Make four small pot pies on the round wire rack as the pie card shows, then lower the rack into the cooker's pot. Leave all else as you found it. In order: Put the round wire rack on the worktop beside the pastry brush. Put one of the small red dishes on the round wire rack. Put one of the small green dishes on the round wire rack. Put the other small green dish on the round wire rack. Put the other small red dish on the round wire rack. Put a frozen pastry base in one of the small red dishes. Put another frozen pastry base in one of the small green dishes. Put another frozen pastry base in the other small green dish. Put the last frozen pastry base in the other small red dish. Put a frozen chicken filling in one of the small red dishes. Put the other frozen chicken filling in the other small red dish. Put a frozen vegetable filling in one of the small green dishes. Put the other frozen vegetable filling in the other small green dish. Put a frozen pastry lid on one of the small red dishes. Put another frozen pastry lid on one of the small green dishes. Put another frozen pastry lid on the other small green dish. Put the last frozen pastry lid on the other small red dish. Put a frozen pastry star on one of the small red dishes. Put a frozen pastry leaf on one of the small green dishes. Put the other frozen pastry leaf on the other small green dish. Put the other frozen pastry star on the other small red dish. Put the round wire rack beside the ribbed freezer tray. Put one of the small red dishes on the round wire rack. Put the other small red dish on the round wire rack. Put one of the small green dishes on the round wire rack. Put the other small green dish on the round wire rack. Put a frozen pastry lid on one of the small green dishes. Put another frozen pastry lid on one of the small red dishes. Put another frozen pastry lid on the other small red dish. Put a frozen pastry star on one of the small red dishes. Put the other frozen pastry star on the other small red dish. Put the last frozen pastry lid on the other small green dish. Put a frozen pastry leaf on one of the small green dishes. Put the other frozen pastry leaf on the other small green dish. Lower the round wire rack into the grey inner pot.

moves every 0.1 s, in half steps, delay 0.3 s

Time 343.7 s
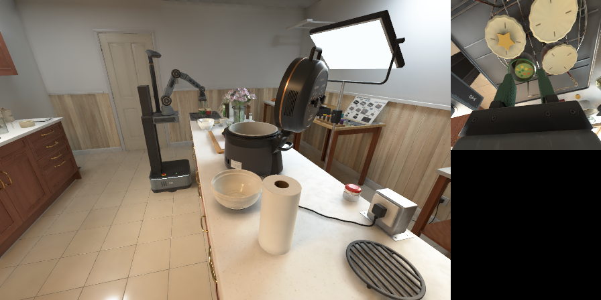C524 R433609841500600501600500498046e365515818

R549506413500536500500
R549508413498536498500
R549508413498538498500
R549508413500538500500
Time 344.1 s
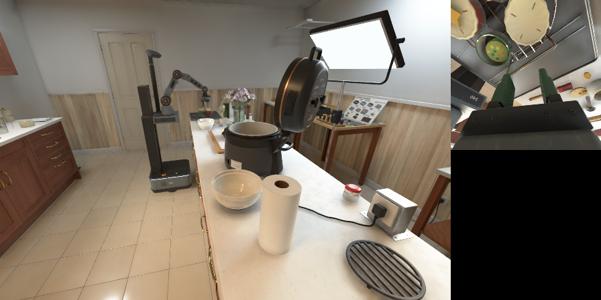C524 R444609823500600501596501470047e371518812

R549510413500538500500
R549512413500538500500
R549514413498536498500
R549516413498536500500
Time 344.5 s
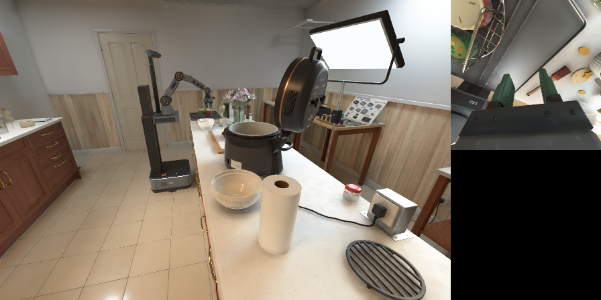C524 R454611804500600501584501446047e379523806

R549518413500538500500
R551522413500538500500
R549526413500536498500
R549532415500536498500
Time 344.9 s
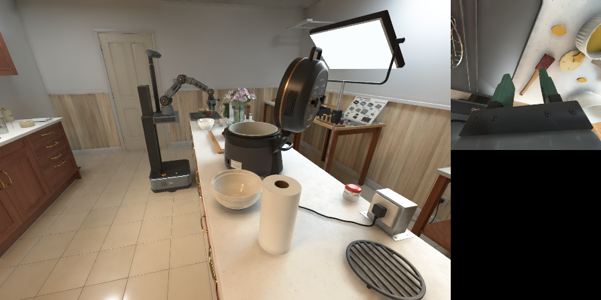C524 R464614785499600500566501425047e388532797

R546542420500534498500
R541550429498532500500
R528554449498522500500
R518550473500512498500
